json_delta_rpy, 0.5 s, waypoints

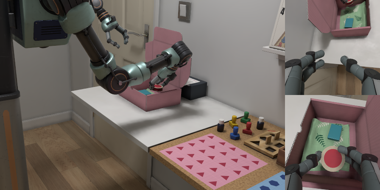R 540 -62 89, -1 63 -78, 98 16 11, 36, tips 0 -29 145, 12 19 145, -12 30 147. L 551 278 217, 35 -52 -78, -93 -7 -37, 34, tips 0 26 145, 12 -25 146, -12 -25 147. Base. Camera -291 -1184 561, 52 78 -35, 84 -55 3

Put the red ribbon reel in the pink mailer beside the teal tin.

{"right": {"position": {"x": 2.9, "y": 15.1, "z": -58.5}, "rotation": {"roll": -0.2, "pitch": -0.4, "yaw": 0.3}, "grip": 0.17, "thumb": {"thumb_x": 0.0, "thumb_y": 10.6, "thumb_z": -2.5}, "index": {"index_x": 0.0, "index_y": -3.6, "index_z": -1.7}, "middle": {"middle_x": 0.0, "middle_y": -15.3, "middle_z": -3.7}}, "left": {"position": {"x": -0.2, "y": -0.1, "z": 0.0}, "grip": 0.26, "thumb": {"thumb_x": 0.0, "thumb_y": -0.2, "thumb_z": 0.1}, "index": {"index_x": 0.0, "index_y": 0.3, "index_z": -0.3}, "middle": {"middle_x": 0.0, "middle_y": 0.8, "middle_z": -0.5}}, "base": {"forward": -0.1, "left": -0.2, "turn_left": 0.0}}
